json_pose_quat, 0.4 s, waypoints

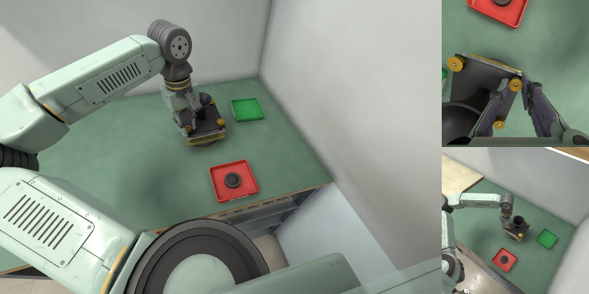R 640 -23 119, 0 0 -100, -38 92 0, 24. Base. Head -15 52. Camera 229 -20 520, 60 -16 -79, -26 -96 0
{"arm": {"position": [0.640, -0.023, 0.119], "rotation": [0.000, -0.195, 0.981, 0.000], "gripper": 0.024}, "base": [0.000, 0.000, 0.000], "head": [-0.266, 0.905]}

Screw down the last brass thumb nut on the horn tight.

{"arm": {"position": [0.639, -0.022, 0.119], "rotation": [0.000, 0.245, 0.970, 0.000], "gripper": 0.015}}
